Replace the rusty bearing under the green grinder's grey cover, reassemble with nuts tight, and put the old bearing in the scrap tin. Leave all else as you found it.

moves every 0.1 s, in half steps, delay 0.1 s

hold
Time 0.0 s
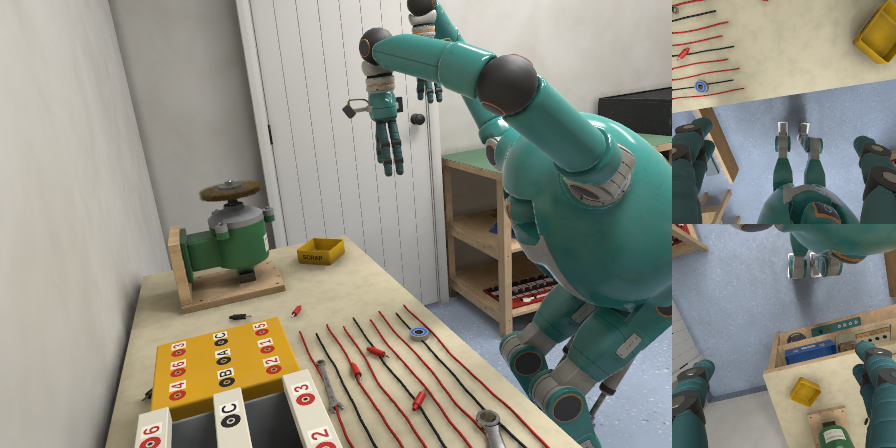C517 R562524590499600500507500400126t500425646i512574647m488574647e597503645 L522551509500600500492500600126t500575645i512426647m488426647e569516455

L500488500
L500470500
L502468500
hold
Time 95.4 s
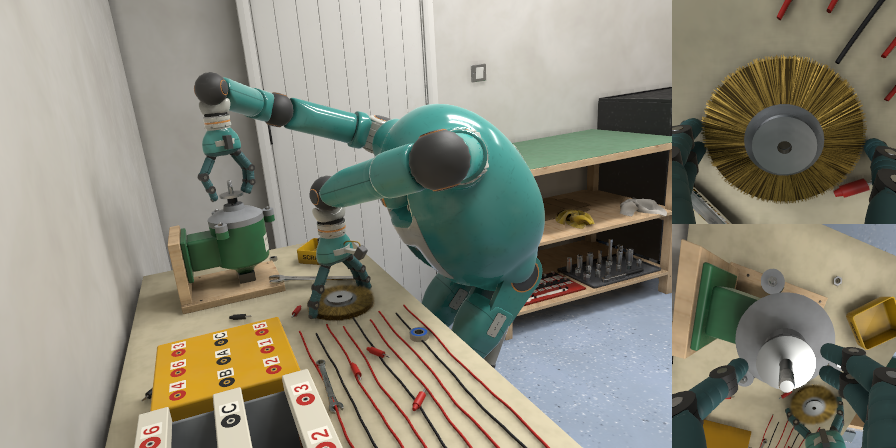C517 R431562534500600500579500561063t500460646i512540647m488539647e457523600 L489619491500600500431500427126t500584640i512418642m488419642e537539437

Rt500505500i500495500m500495500 Lm500490493
Rt500505500i500495500m500495500 Lt500507495i500492494m500492494
Rt500505500i500495500m500495500 Li500497497
Rt500505500i500495500m500495500
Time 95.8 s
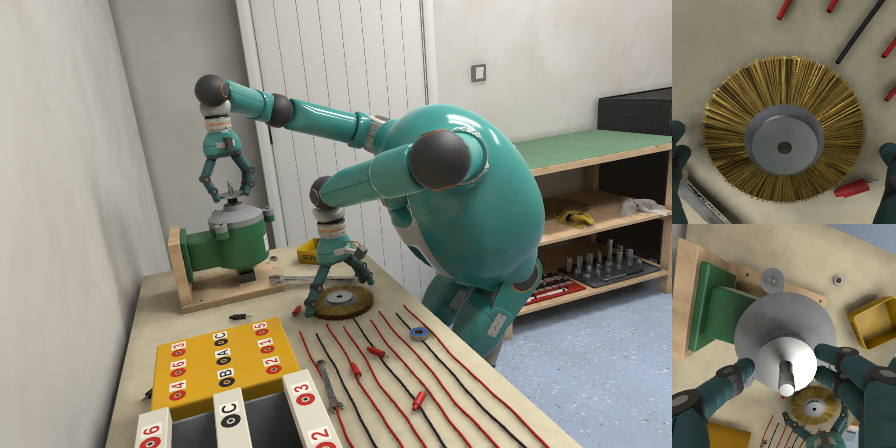C517 R431562534500600500579500561053t500464646i512535647m488535647e457523600 L489619491500600500431500427126t500593634i512408635m488409636e537539437

Rt500505500i500495500m500499500
Rt500505500i500501500m500501500
Rt500504499i500497499m500497499
Rt500510497i500492498m500491498
Rt500515495i500486497m500485497
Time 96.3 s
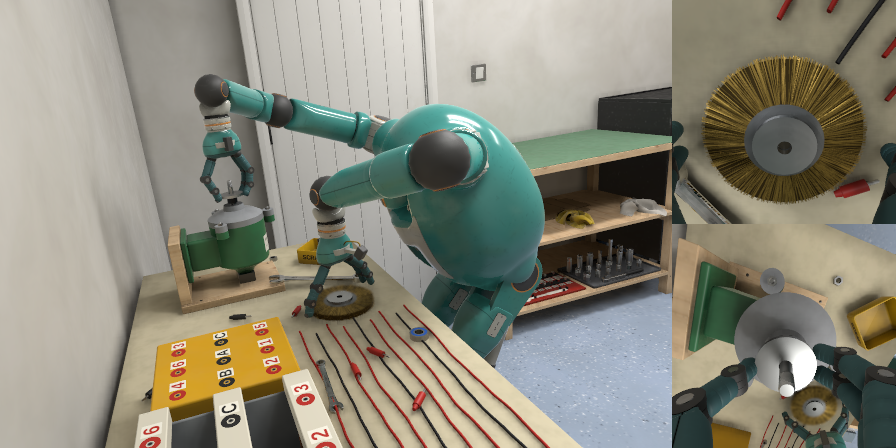C517 R431562534500600500579500561048t500469646i512534646m488534646e457523600 L489619491500600500431500427126t500593633i512408635m488408635e537540437

Rt500516495i500486497m500485497
Ri500486498
hold
hold
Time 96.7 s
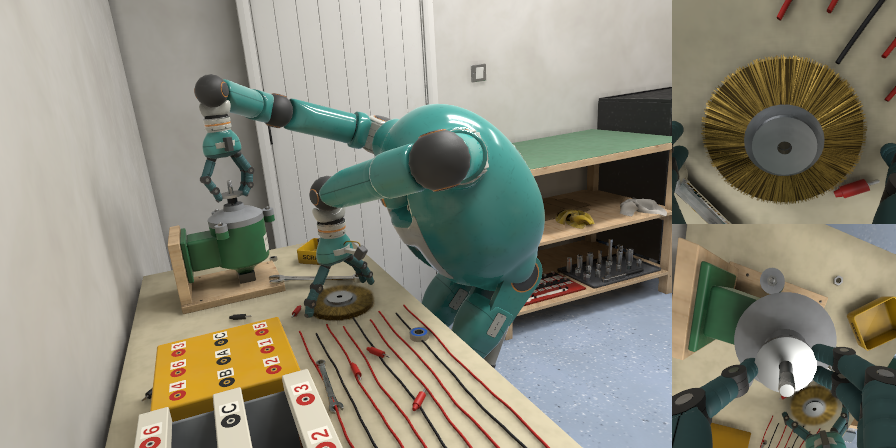C517 R431562534500600500579500561046t500469645i512533646m488533646e457523600 L489619491500600500431500427126t500593633i512408635m488408635e537539437

Ri500486497
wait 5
R500498500
R500492500e505488497
R500482500 L500496500
R500466500 L500482500
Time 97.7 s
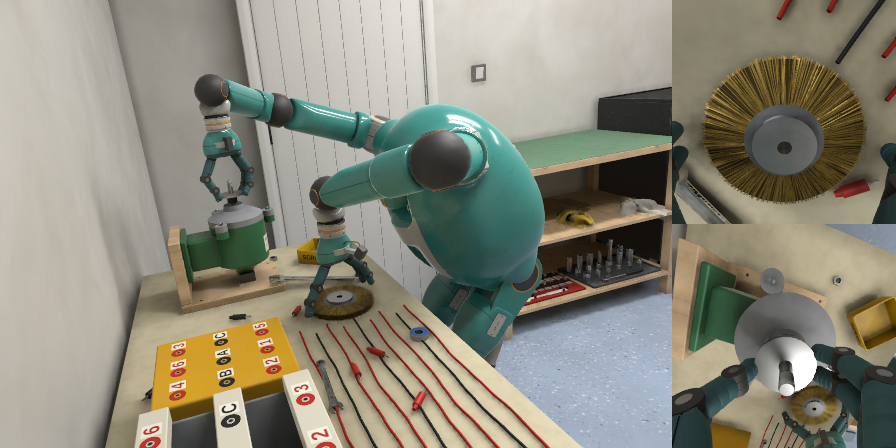C517 R431561534500600500579500561046t500469645i512533647m488533646e458521600 L489619491500600500431500427126t500593633i512408635m488408635e537539437

R500454500 L500466500
R500450500 L500458500
R500452500 L498454498
R500470500 L488434487e511468506
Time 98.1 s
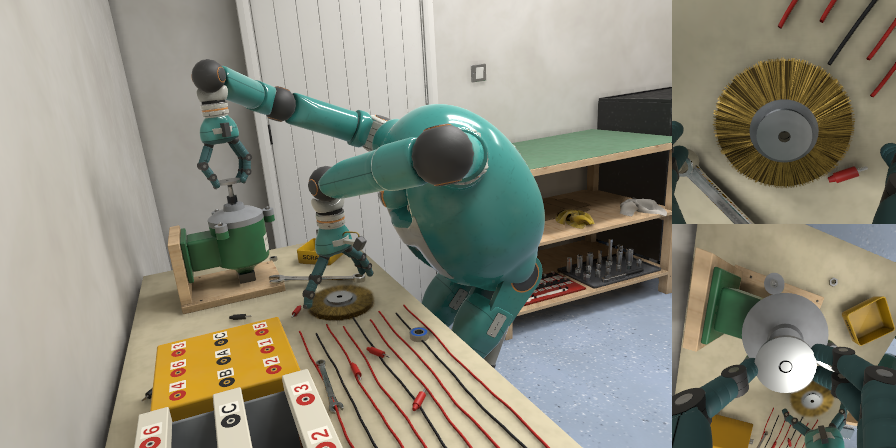C517 R431553534500600500579500561046t500469645i512533647m488533646e460518598 L489613491500600500431500427126t500593633i512408635m488408635e538537437

L472410476e511462508
L460402465498498500500e507472506
L451406459e496480507
L448410455e490480510
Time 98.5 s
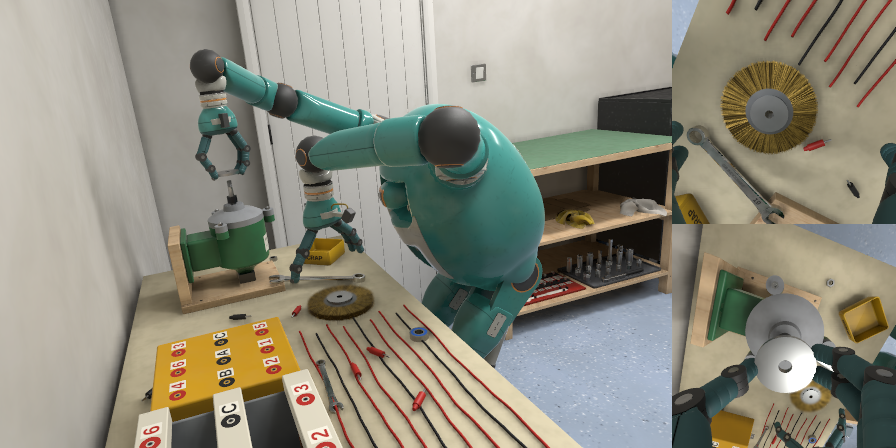C517 R431549534500600500579500561046t500469645i512532646m488533646e462517596 L483593485500600499432500427126t500593633i512408635m488408635e540530438

L448410455
L448408456
L451414459
L470448475
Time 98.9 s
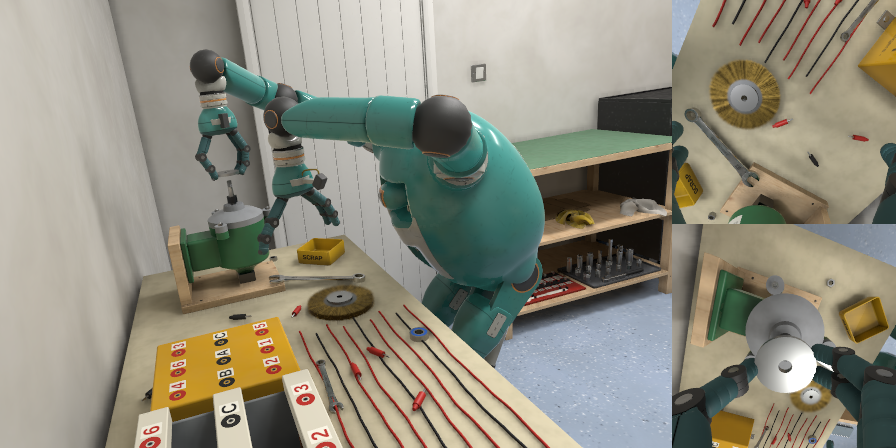C517 R431549534500600500579500561046t500469645i512532646m488533646e462517596 L471573476500600500432500427126t500593633i512408635m488408635e536526441

L489484492500500500500
L498500498
hold
hold
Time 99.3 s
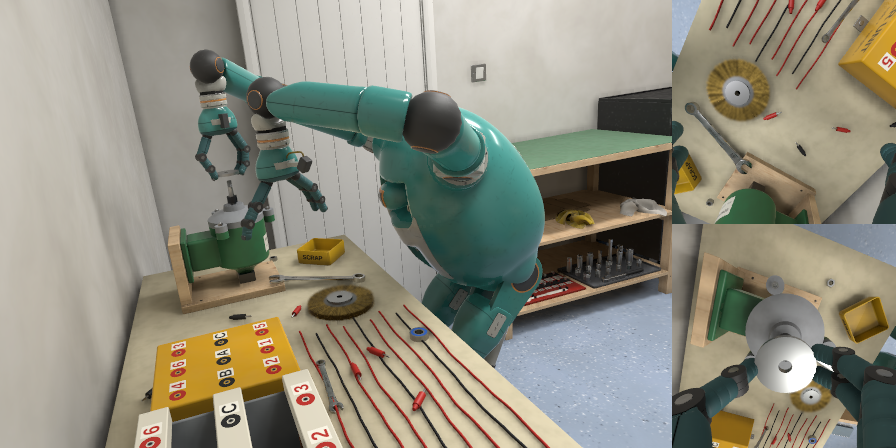C517 R431549534500600500579500561046t500469645i512532646m488533646e462517596 L469569474500600500432500427126t500593633i512408635m488408635e535525442

Lt500497502i500503502m500502502
Lt500492506i500508506m500508506
Lt500486510i500514510m500514510
Lt500485510i500516510m500516510
hold
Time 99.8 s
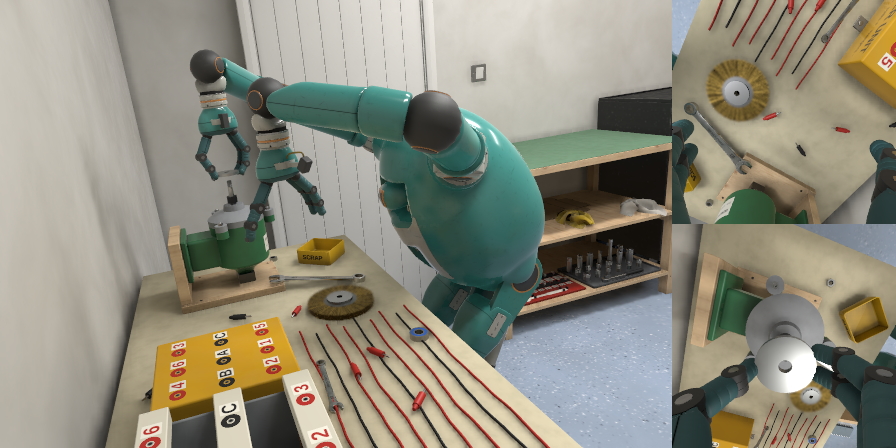C517 R431549534500600500579500561046t500469645i512532646m488533646e462517596 L469569473500600500432500427126t500584640i512416641m488417641e535525442

Li500507504m500507504
hold
hold
R513490527 Lt500499500
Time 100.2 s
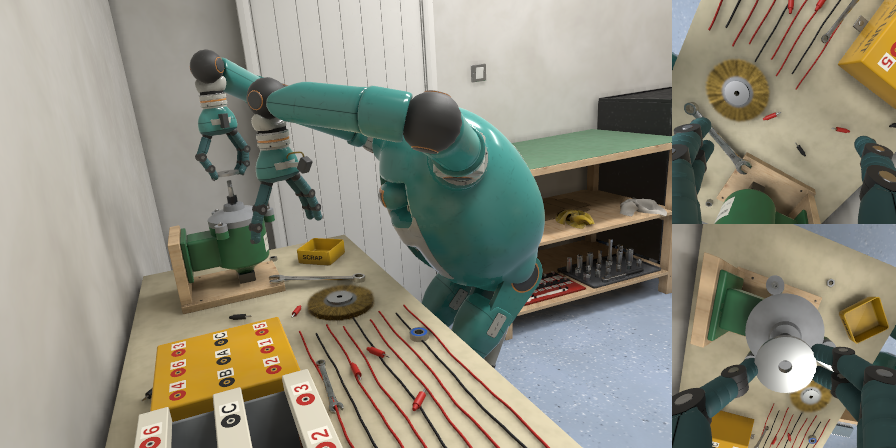C517 R431549534500600500579500561046t500469645i512532646m488533646e462517596 L469569473500600500432500427126t500576645i512425646m488426647e535525442

R527488555e481486574
R535520568e472500594
R537560569500500498500e470522598
R534582564e473532590
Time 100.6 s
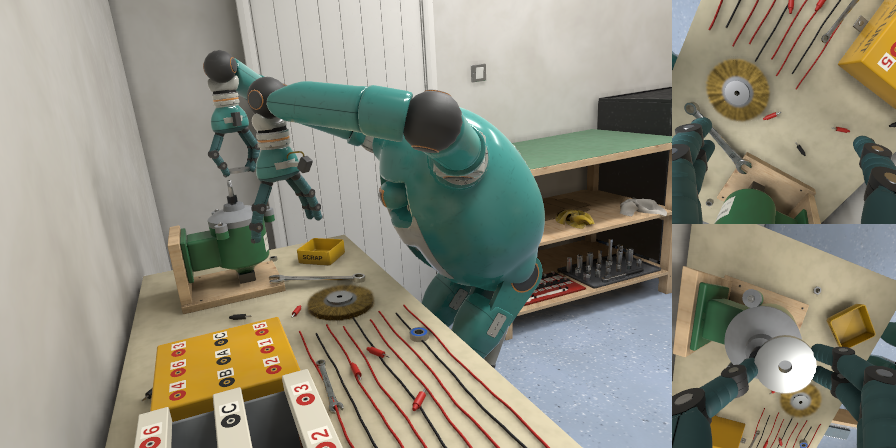C517 R438554547499600500579501561046t500469645i512532646m488533646e456518615 L469569474500600500432500427126t500575645i512426647m488426647e535525442

R531588557
R530592553
R527598548
R522598541e491540551
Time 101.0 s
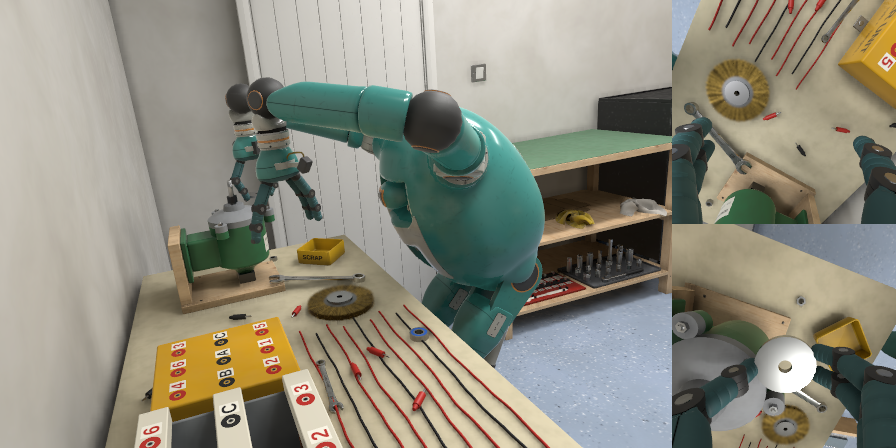C517 R443571557500600500580500561046t500469645i512532646m488533646e453524628 L469569473500600500432500427126t500575645i512426647m488426647e535525442

R519600537e493540542
R517604528e494540531
R512608519
R504608509
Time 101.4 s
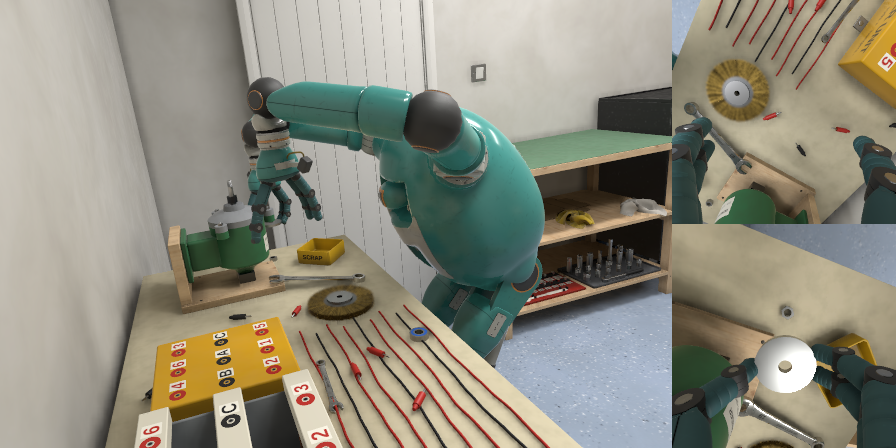C517 R447597565500600500580500561046t500469645i512532646m488532646e451536639 L469568474500600500432500427126t500575645i512426647m488426647e535525442

R502604502
R500562500500498500500
R502520500
R502498500500500500500
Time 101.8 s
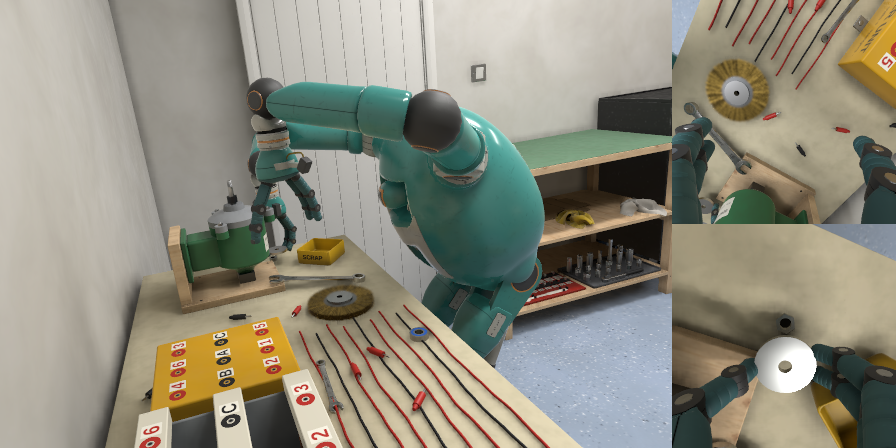C517 R447611565500600500579500561046t500469645i512532646m488532646e450544638 L469569473500600500432500427126t500575645i512426647m488426647e535525442

R500498500
R498500502
R489506516502500500500
R477512532504500501500
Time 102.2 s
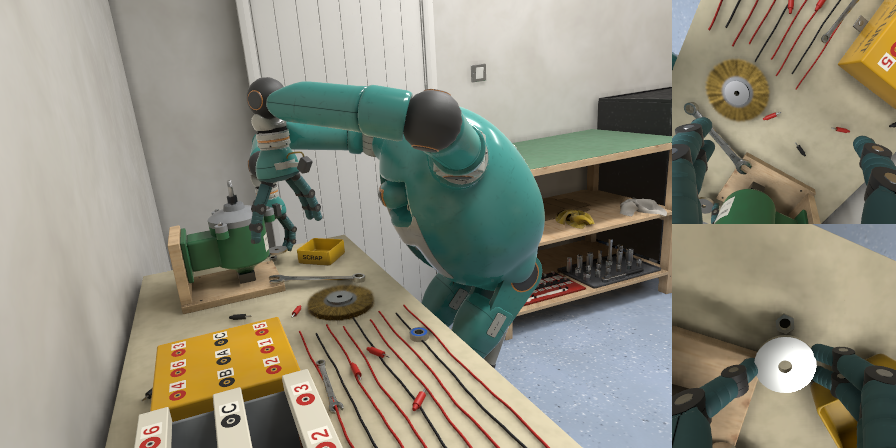C517 R446612566500600501579499561046t500469645i512532646m488532646e450544639 L469569473500600500432500427126t500575645i512426647m488426647e535525442

R477524532506500501500
R483530523e501506506
R491524512502500500500
R497512504
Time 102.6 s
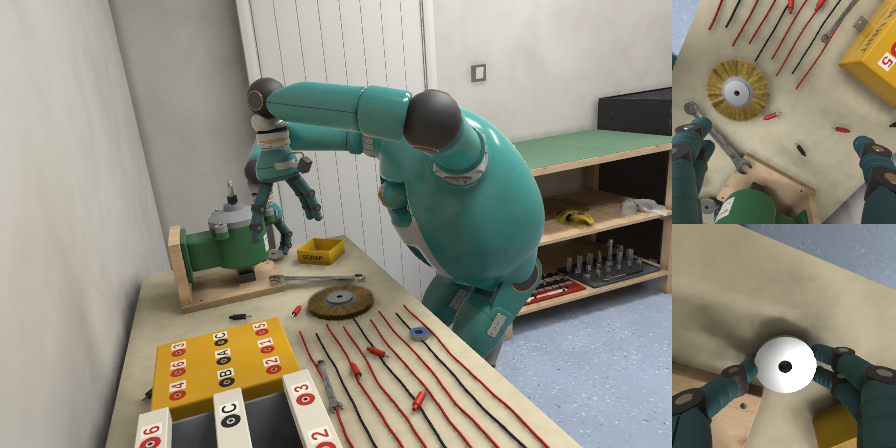C517 R443617572500600504579498561046t500469645i512532646m488532646e450545642 L469569474500600500432500427126t500575645i512426647m488426647e535525442

R502506500
hold
R500502500 L500500500
hold
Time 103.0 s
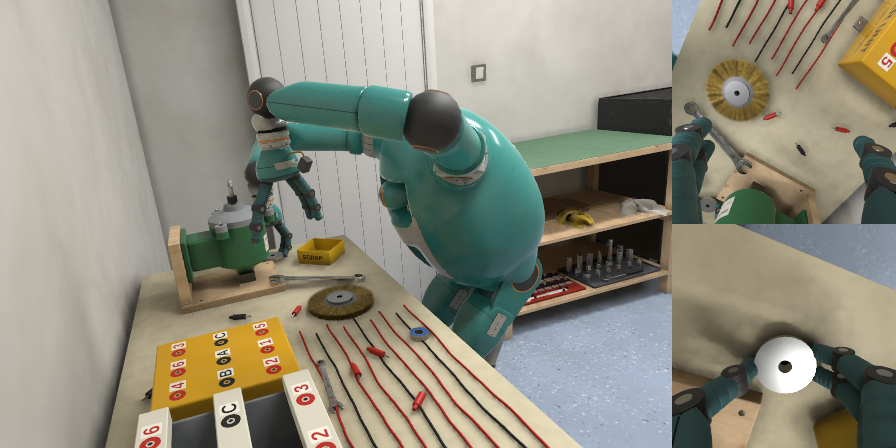C517 R442618572499600504579498561047t500469645i512532646m488533646e450546642 L469569473500600500432500427126t500575645i512426647m488426647e535525442

Rt500512498i500490498m500490499
Rt500504499i500496499m500496499
Rt500499500i500501500m500501500
Rt500498500i500502500m500502500
Rt500497500i500503500m500503500
Rt500496500i500504500m500504500
Rt500489500i500508500m500509500
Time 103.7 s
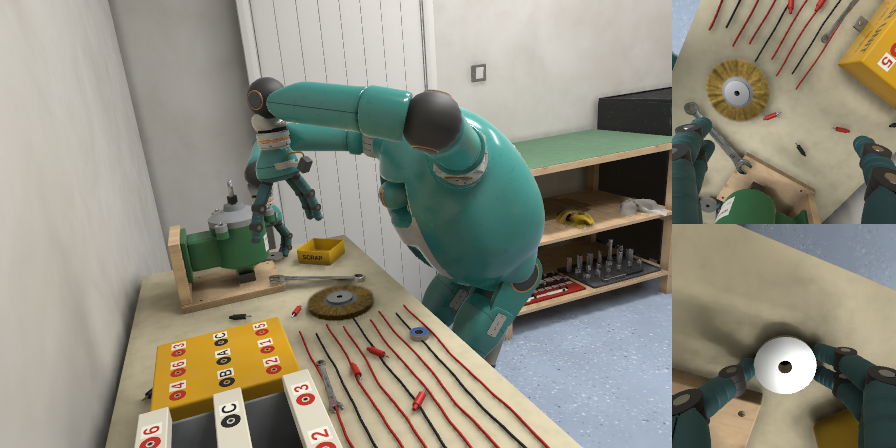C517 R443618572499600504579498561052t500466645i512535646m488535646e450546642 L469569473500600500432500427126t500575645i512426647m488426647e535525442

Rt500488500m500506500
Rt500489500i500505500
Rt500494500i500502500
Rt500501500
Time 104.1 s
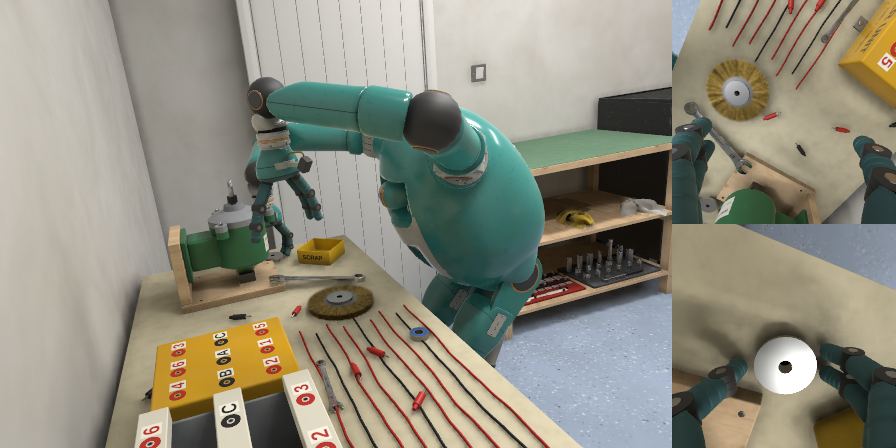C517 R442618572499600504579498561070t500454645i512542646m488541646e450546642 L469569474500600500432500427126t500575645i512426647m488426647e535525442

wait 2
Rt500502500
L497496505t500495500i500505500m500504500
L482476527t500488500i500512500m500512500
L464456554t500488500i500512500
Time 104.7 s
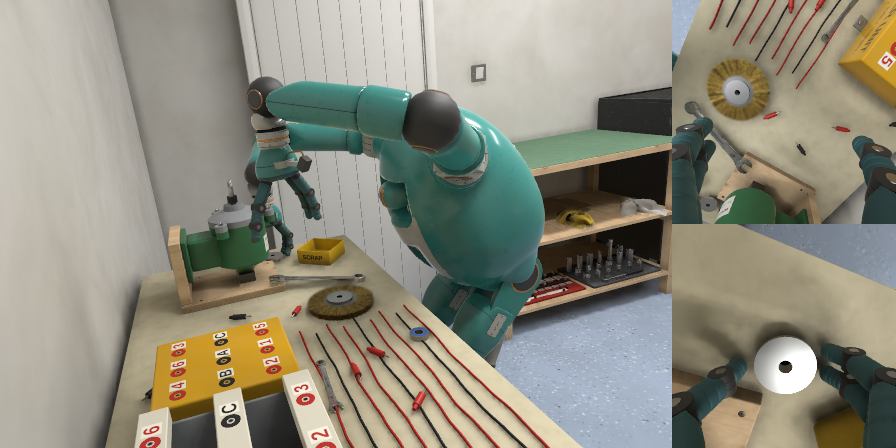C517 R443618572499600504579498561068t500457645i512542647m488541646e450546642 L467566476500600500432500427122t500570646i512431647m488431647e533524443

L451460578t500490500i500511500m500511500
R500498502 L442474592t500493500i500511500m500511500e423476558
R500484500 L439482596t500494500i500511500m500511500
R500468500 L439482598t500495500i500511500m500511500
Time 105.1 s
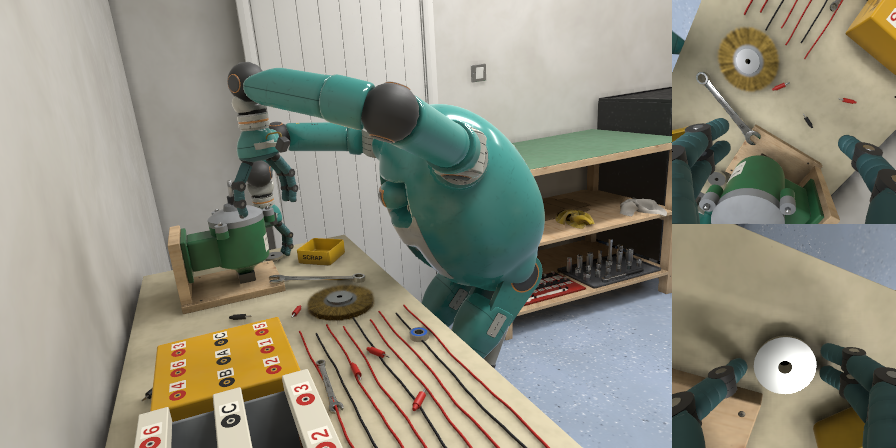C517 R442617572499600504579498561068t500457645i512542647m488541646e450545642 L455560494500600500432500427096t500558646i512445647m488445647e516519455

R500462500 L439482598t500494500i500511500m500511500
R497458504 L439484596t500493500i500511495m500511496
R492434521 L437484595t500492500i500511491m500511492
R485410544 L437482595t500492500i500513485m500512486
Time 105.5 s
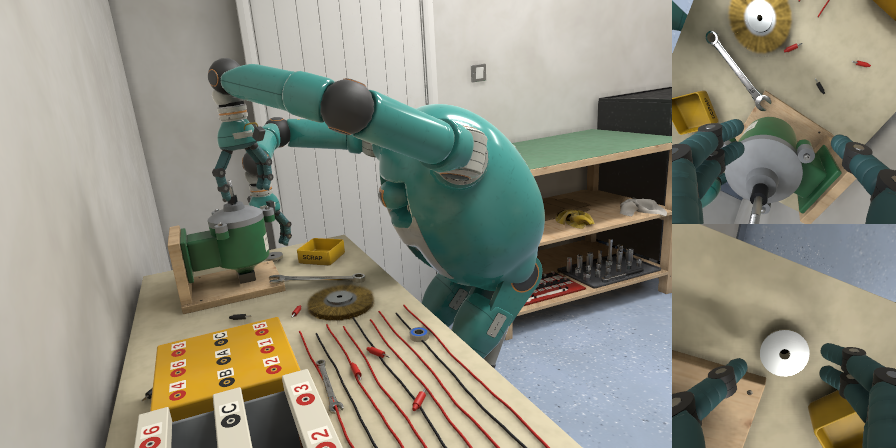C517 R442606574499600504579498561068t500457645i512542647m488541646e451540645 L442556515501600499432500427075t500551646i512459643m488459644e501517474

R477402563498500500500e530454561 L439482598500502500500t500491496i500511488m500511487
R472406574496500499500e535456567 L444484593t500491493i500510492m500510491
R471410580e538464565 L466492556t500491490i500503497m500503496
R472410578498502500500e536470554 L488496518t500488487i500503499m500502499
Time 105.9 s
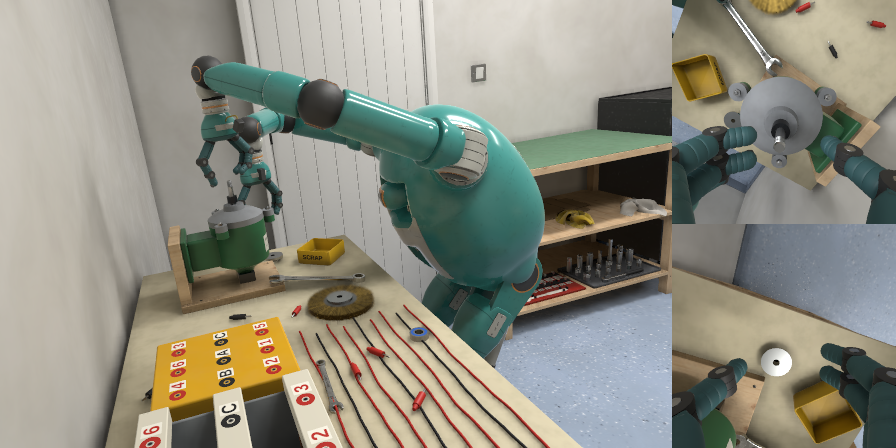C517 R436585589499600501579500561068t500457645i512542647m488541646e459531659 L431552534501600499431500428051t500540640i512471631m488471631e492516497

R472410576498502498500e535474548 Lt500490490m500502500
R473416572 Lt500492495i500501500m500501500
R482448545 Lt500502504i500503499m500504499
R493484515500500500500 Lt500506504i500501500m500501500
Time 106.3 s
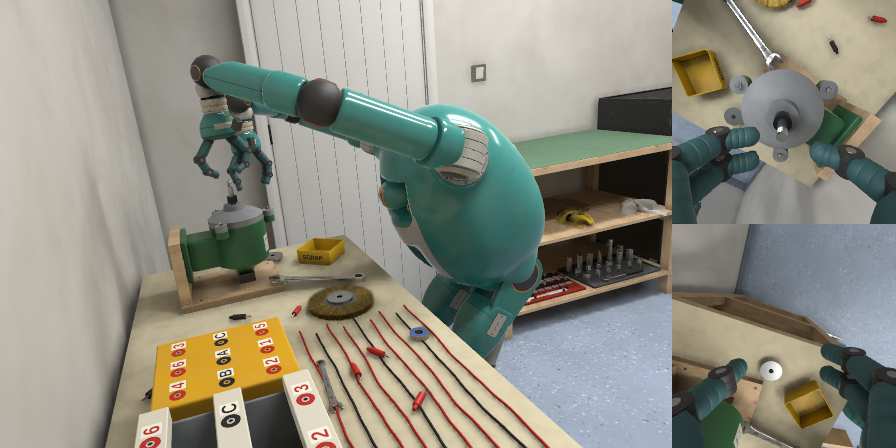C517 R432569603500600500580500560068t500457645i512542647m488541646e464527666 L431553533500600499431500427040t500530630i512472631m488472631e492516496

R498500500 Lt500500498
hold
Lt500495496
hold
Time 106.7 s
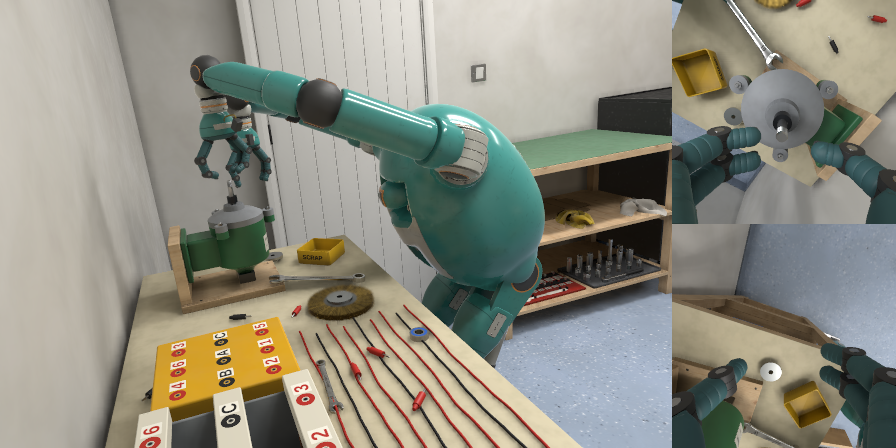C517 R431569603500600500580500560068t500457645i512542647m488541646e465527667 L431553533500600499431500427040t500530630i512473631m488473631e492516496

Lt500498500
hold
Lt500499500
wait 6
L500516500
L500532500
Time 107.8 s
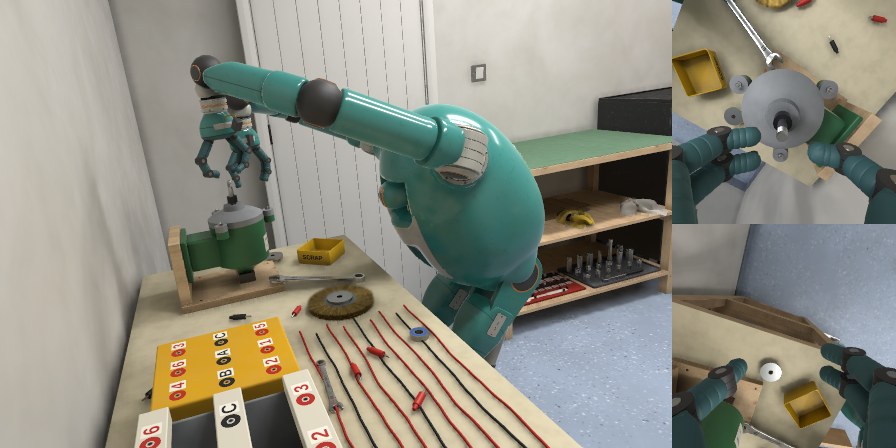C517 R431569603500600500580500560068t500457645i512542647m488541646e465527667 L431553533500600499431500427038t500528630i512473631m488473631e492516496

R500500500 L500538498502498500500
L500536498
L500536500
L500536500
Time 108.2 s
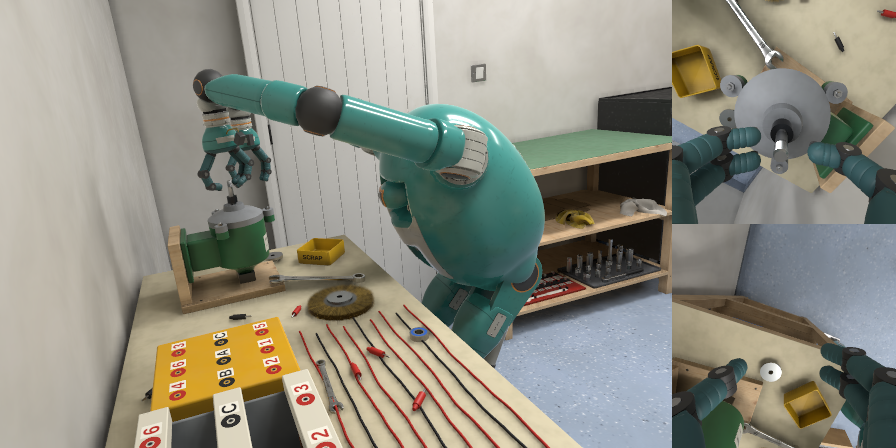C517 R431569603500600500580500560068t500457645i512542647m488541646e465527667 L431561533500600500432500427038t500528630i512473631m488473631e491520492

L500538500
L500536500
L500522500
hold
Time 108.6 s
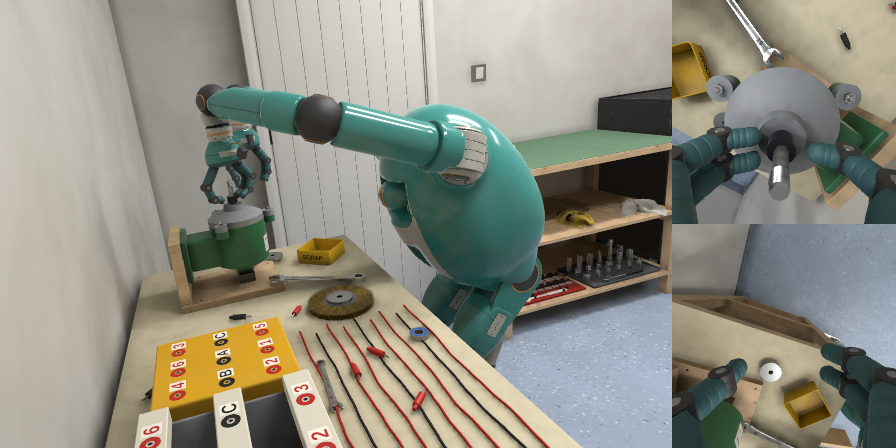C517 R431569603500600500580500560068t500457645i512542647m488541646e465527667 L431569533500600500432500427038t500528630i512473631m488473631e490524490

hold
Lt500496500i500504500m500504500
Lt500495500i500505500m500505500
Li500505500m500505500
Lt500497500i500505500m500505500
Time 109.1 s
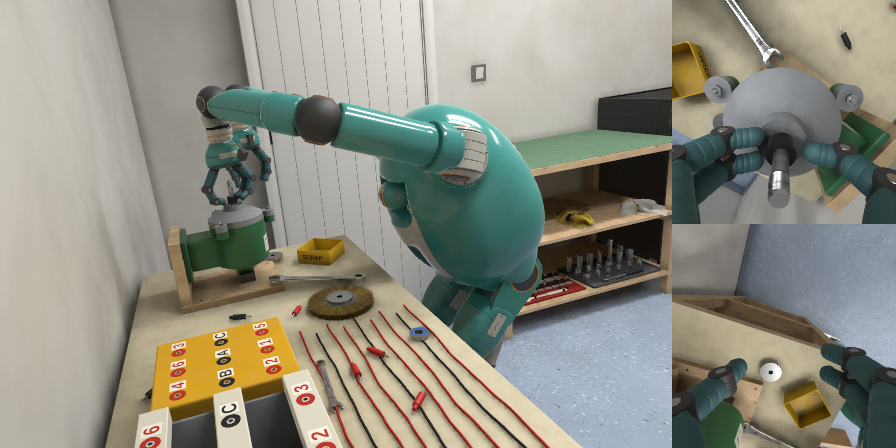C517 R431569603500600500580500560068t500457645i512542647m488541646e465527667 L431569533500600500432500427030t500524630i512477631m488477631e490524489

Lt500498500i500505500m500505500
Lt500498500i500505500m500505500
Lt500497500i500505500m500505500
Lt500496500i500505500m500505500
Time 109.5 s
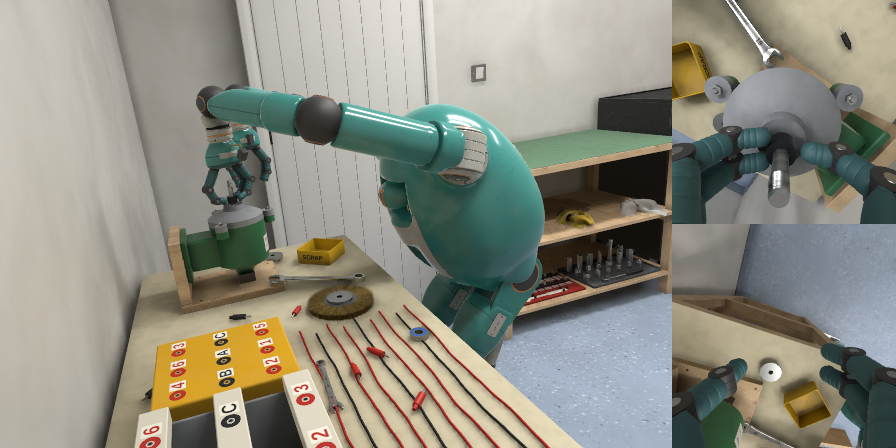C517 R431569603500600500580500560068t500457645i512542647m488541646e465527667 L431569533500600500432500427022t500522630i512483631m488482631e490524490

Lt500496500i500505500m500505500
Lt500496500i500500499m500505500
Lt500496500m500500499
Lt500500499i500502499m500502499
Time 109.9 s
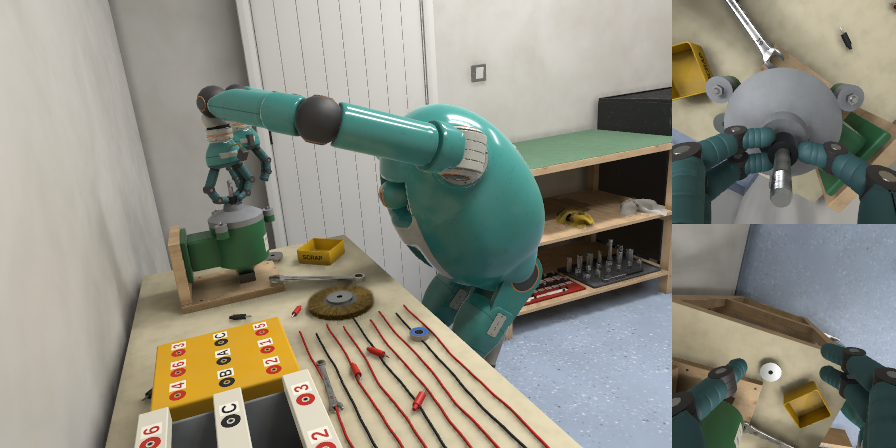C517 R431569603500600500580500560068t500457645i512542647m488541646e465527667 L431569533500600500432500427016t500518630i512484631m488485631e490523490

Lt500498498i500505499m500504498
Lt500496497i500507498m500506497
Lt500495497m500506497
L498492500t500495497i500506497m500506497
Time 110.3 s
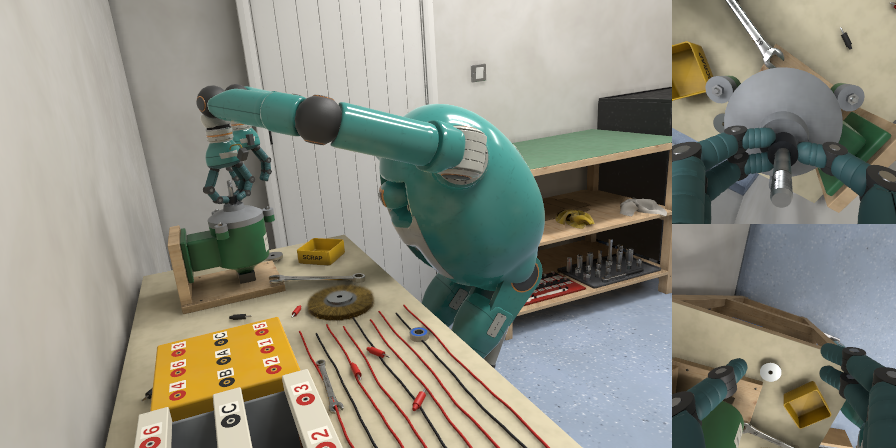C517 R431569603500600500580500560068t500457645i512542647m488541646e465527667 L431569533500600500432500427015t500518629i512485631m488486631e490524490

L498482498t500495497i500507497m500507497
L498468498t500495497m500507496
L498458498
L498454498
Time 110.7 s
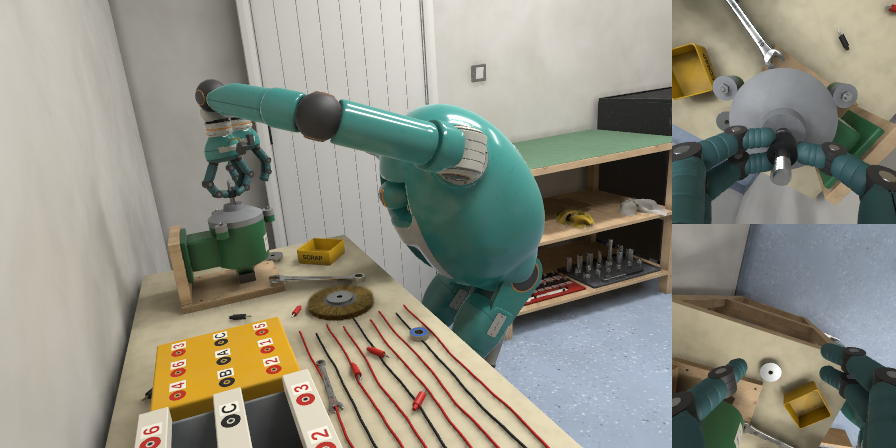C517 R431569603500600500580500560068t500457645i512542647m488541646e465527667 L431564533500600500432500427014t500517629i512485631m488486631e491522491

L498452498
L498452498
L498456498
L498474498
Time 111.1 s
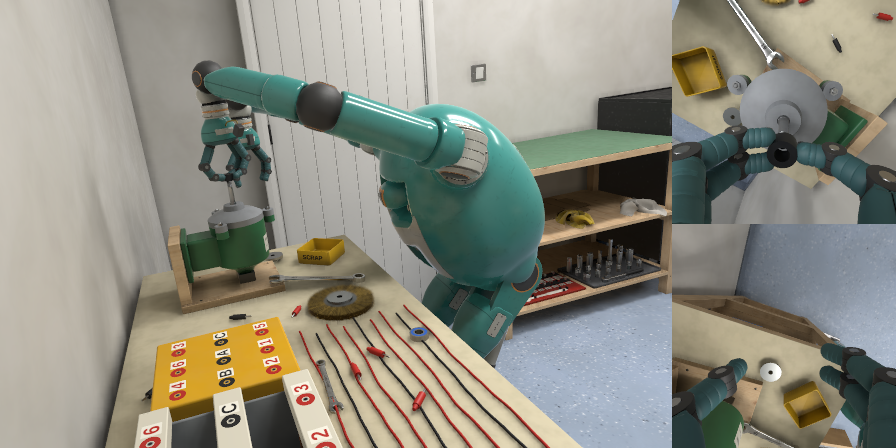C517 R431569603500600500580500560068t500457645i512542647m488541646e465527667 L431554533500600500432500427014t500517629i512485631m488486631e491518494

L500490502
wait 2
Rm500501500
Rt500495501i500505501m500505501
Rt500485503i500515502m500516502
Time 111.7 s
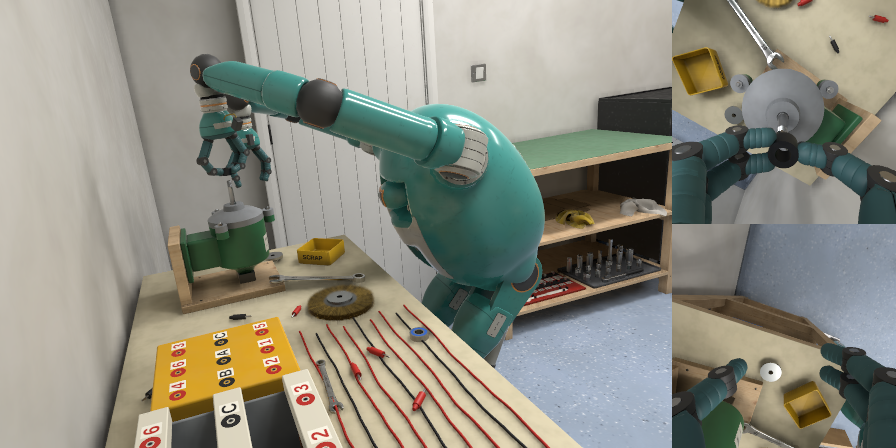C517 R431569603500600500580500560068t500457645i512542647m488542646e465527667 L431552533500600500432500427014t500518629i512486631m488486631e492516496

Rt500476502i500524502m500524502
Rt500474499i500523500m500523500
Ri500519498m500519498
Rt500490498
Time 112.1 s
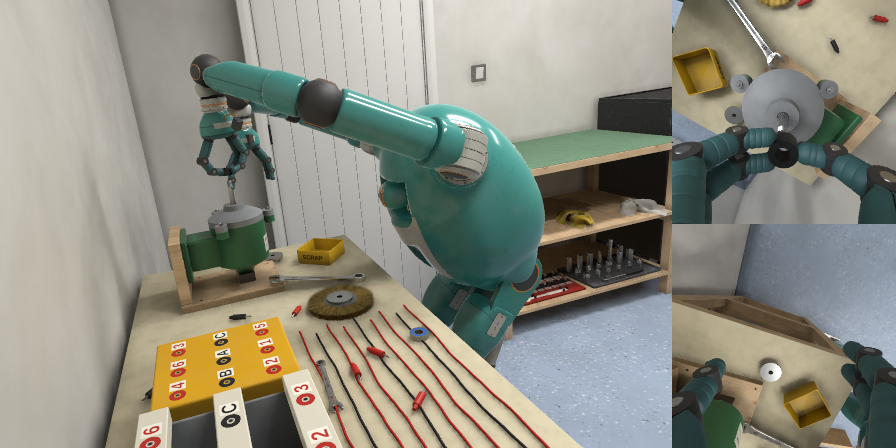C517 R431569603500600500580500560122t500429646i512568648m488568648e465527667 L431552533500600500432500427014t500518629i512486631m488486631e492516496

hold
hold
R498482491500532502500t500505500i500497500m500496500 L519482467
R496466481500564502500t500512500i500489500m500488500 L536474436
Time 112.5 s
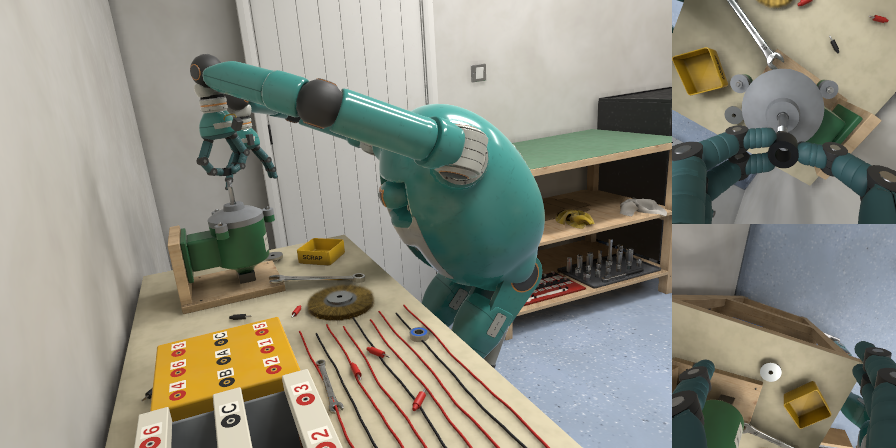C517 R431568603500600500581500558126t500425646i512573647m488573647e465527667 L431552533500600500432500427014t500518629i512486631m488486631e492516496

R494472468500586502500t500512500i500489500 L545512421e538500404
R493492464500596502500t500510499i500490499m500489499e492484472 L544564425e538522396
R491504463500600502500t500507499i500490499m500490499e492484472 L539592430e537536401
R491504463499602504500t500506500i500490500m500489500e490488471 L535596438t500495498i500507496
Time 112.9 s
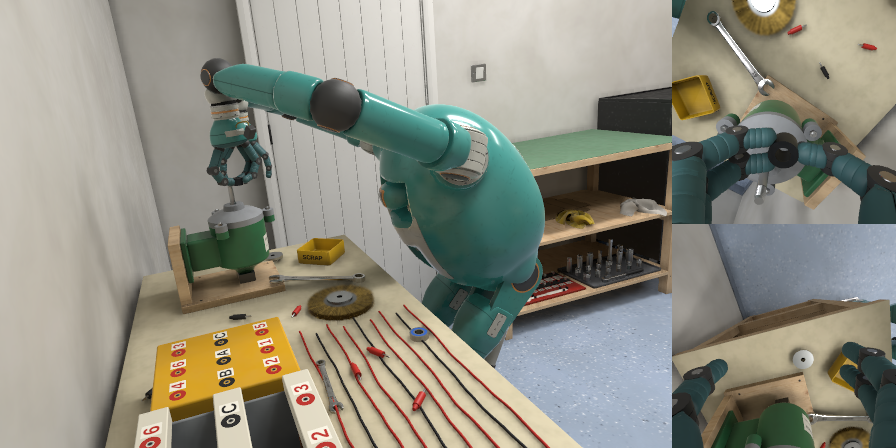C517 R430564596499600500600501496104t500439646i512561647m488560647e463524662 L440558516500600500432500427014t500518629i512486631m488486631e499517477

R491504463499602504500t500505500i500489500m500488500e488488467 L534602446
R491504463501602504500t500506500i500488500m500487498e489488465 L528610453
R492502462501602504500t500507500i500489497m500488494e490486461 L525612458500500500500
R492502462501602504500t500508500i500488492m500487488e490486459 L522612462
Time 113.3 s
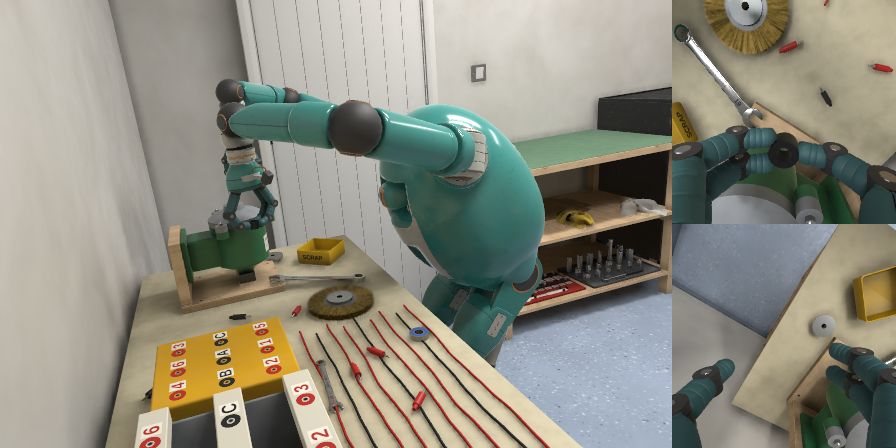C517 R428565587497600502562503422081t500447646i512546646m488543645e460520652 L448585504500600500432500427014t500518629i512486631m488487630e507529458

R491502463502602502500t500508500i500487485m500488486e490486457 L519616465
R491502463502602502500t500509496i500489486m500489489e493484456 L516618471
R491504463502602502500t500509493i500490491m500490495 L512620480
R491504463504602503500t500509490i500490497m500490499 L507612487
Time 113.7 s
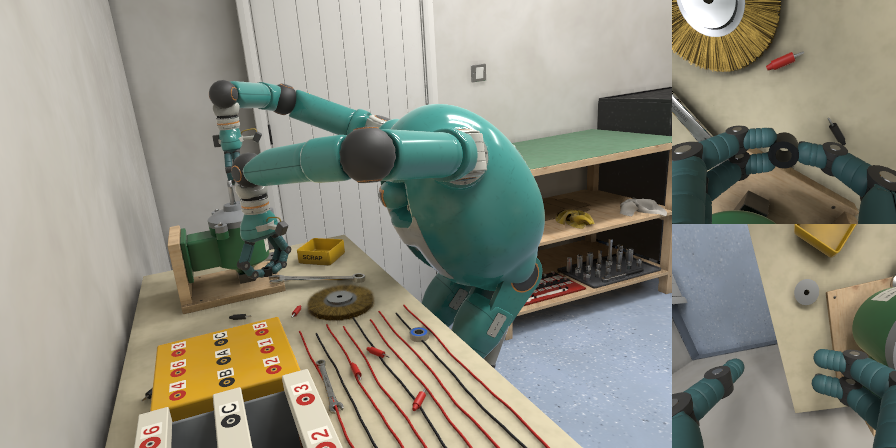C517 R426565580498600505500505400058t500456644i512532632m488530631e459518645 L451607498500600500432500427014t500518629i512486631m488487630e510537453

R491502463504602503500t500512487i500489500m500488500 L503568495
R492502462502602502500t500511490i500488500m500493500e498488453 L500524498
R491502463502602500500t500509494i500495500m500494500e500488453
R491502463502602500500t500506498i500494500m500496500e498494453
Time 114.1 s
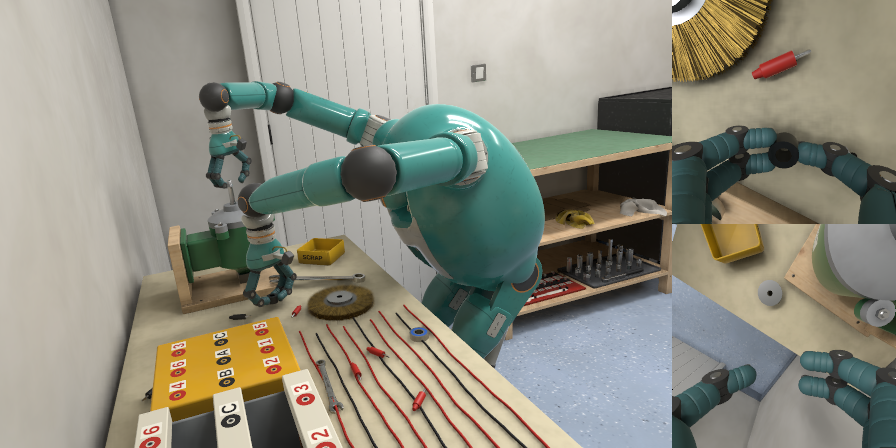C517 R424566571503600507424507435031t500470630i512519631m488519631e457515632 L452620496500600500432500427014t500518629i512486631m488487630e510544452

R489504463502602500500t500505500e501494457
R489504465502600500500t500508500
R491502465502602498500
R491504463502602498500t500506500
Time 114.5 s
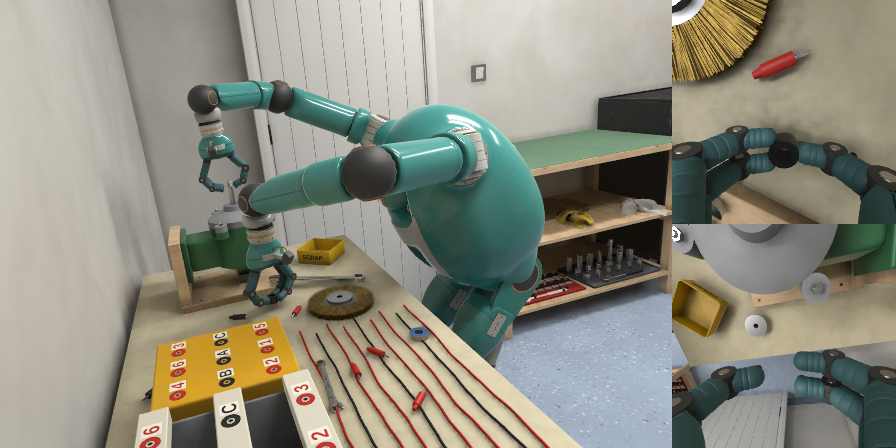C517 R422566563509599504401509505021t500478630i512516631m488516631e457515622 L452620496500600500432500427014t500518629i512486631m488487630e510544452

R491504463500602500500t500505500e504494470
R491504463500600500500t500500499i500499499m500499499
R493502466500602500500t500503498i500497498m500497498
R491506463498598498500t500502500i500500499m500500499
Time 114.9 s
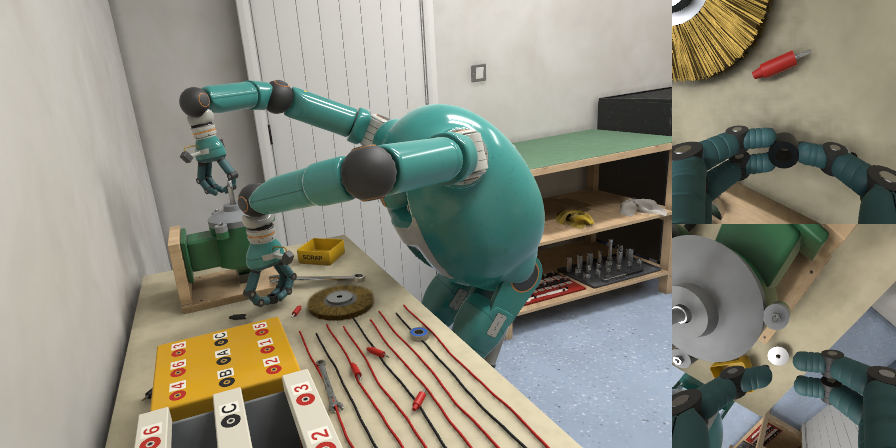C517 R420567556511599498425510566017t500481629i512515631m488515631e458515617 L452620496500600500432500427014t500518629i512486631m488487630e510544452

R490518459498580500500i500501500m500501500e501502474
R490530457500558500500e504506470
R495520473500532500500
R498506491
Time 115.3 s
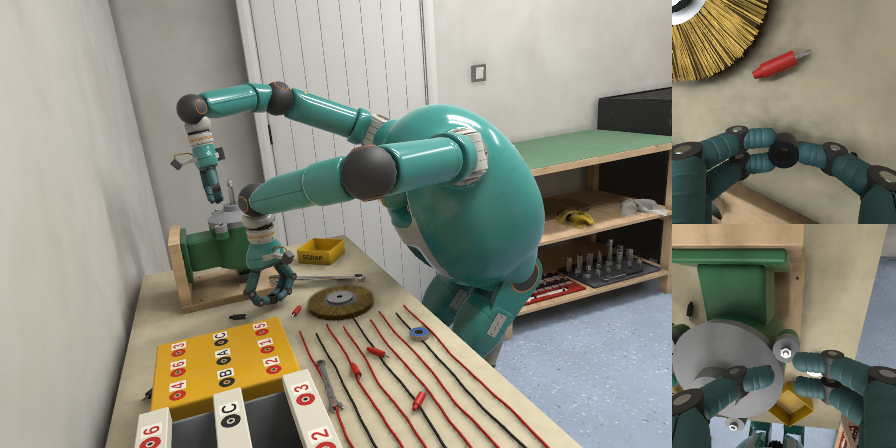C517 R418571547510599492471511595015t500483630i512515630m488515630e458516611 L452620496500600500432500427014t500518629i512486631m488487630e510544452

hold
hold
hold
hold
hold
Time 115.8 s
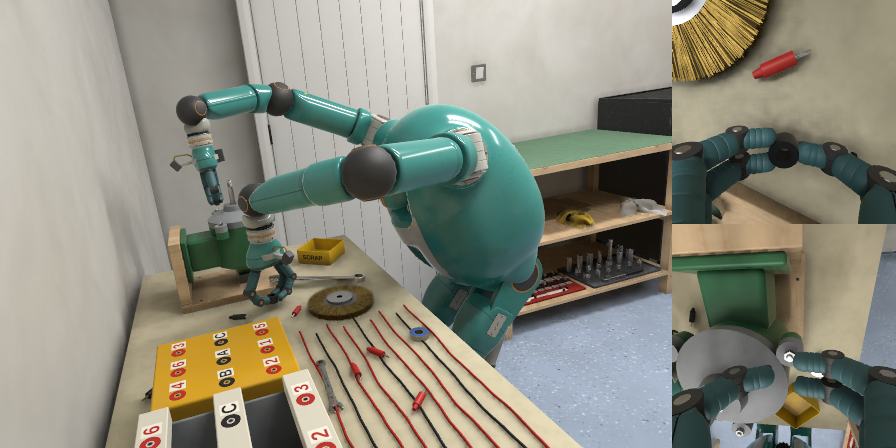C517 R418571547509599491471511595015t500483630i512515630m488516630e458516611 L452620496500600500432500427014t500518629i512486631m488487630e510544452

R500500500
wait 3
L502506502
L501514504
L500516502
L500512500
L500506500500500502500
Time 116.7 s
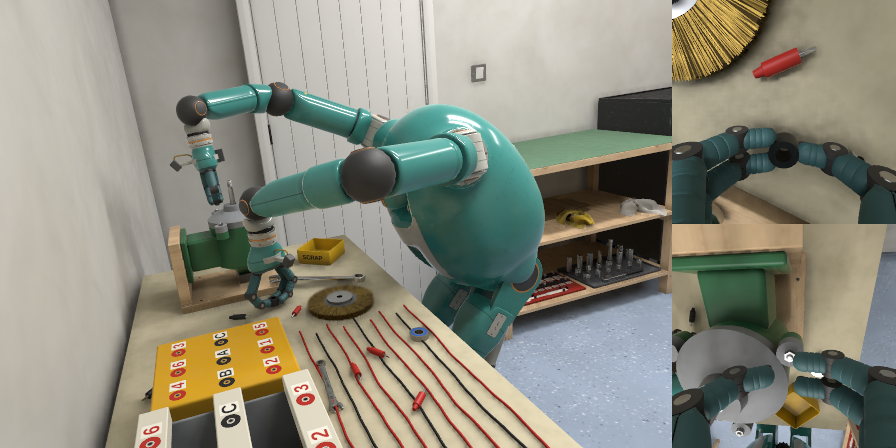C517 R418571547509599491471511595015t500483630i512515630m488516630e458516611 L452622497500600500432500427014t500518629i512486631m488487630e509546452

hold
hold
L500502500
L500506500
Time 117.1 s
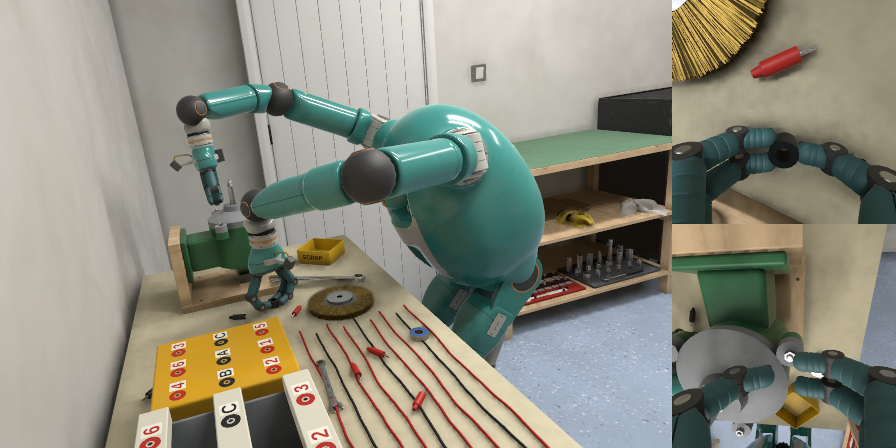C517 R418571547509599491471511595015t500483630i512515630m488516630e458516611 L452623497499600500432499427014t500518629i512486631m488487630e509546452

Lt500495499i500508495m500507496
hold
hold
hold
